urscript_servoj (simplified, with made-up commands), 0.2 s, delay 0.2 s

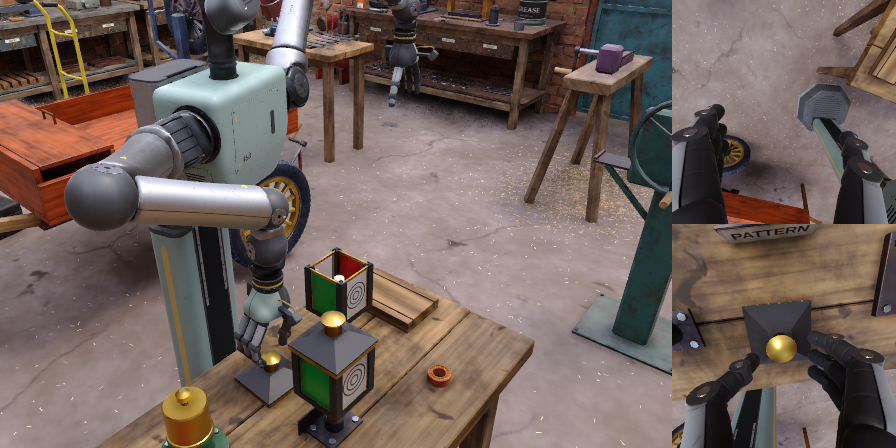R joints 121 66 -135 136 -74 -4 -97, 347 -336 93, -2 -7 -100, -30 -95 7, 55, tips 0 -37 145, 23 36 147, 0 36 147, -23 35 147. L joints 16 142 -5 120 -73 50 -152, 331 452 396, 0 0 -100, 0 -100 0, 126, tips 0 76 145, 23 -74 147, 0 -74 147, -23 -74 147. Torso joints 723. Base. Camera 848 -1053 870, -38 78 -50, 90 43 -1
right: servoj([2.1044, 1.1544, -2.3544, 2.3781, -1.2921, -0.0739, -1.6969])
right: rq_move(143)
right: set_thumb([0.000, -0.037, 0.145])
right: set_index([0.023, 0.036, 0.147])
right: set_middle([0.000, 0.036, 0.147])
right: set_ring([-0.023, 0.035, 0.147])
left: servoj([0.2821, 2.4772, -0.0862, 2.1014, -1.2739, 0.8747, -2.6503])
left: rq_move(0)
left: set_thumb([0.000, 0.076, 0.145])
left: set_index([0.023, -0.074, 0.147])
left: set_middle([0.000, -0.074, 0.147])
left: set_ring([-0.023, -0.074, 0.147])
set_torso([0.723])
set_base([0.000, 0.000, 0.0000])

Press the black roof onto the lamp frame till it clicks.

right: servoj([1.9900, 1.1588, -2.3270, 2.3473, -1.2530, -0.1536, -1.7229])
right: rq_move(142)
right: set_thumb([0.000, -0.038, 0.145])
left: servoj([0.2823, 2.4733, -0.0869, 2.1056, -1.2719, 0.8697, -2.6455])
set_torso([0.725])
set_base([0.000, 0.000, 0.0005])
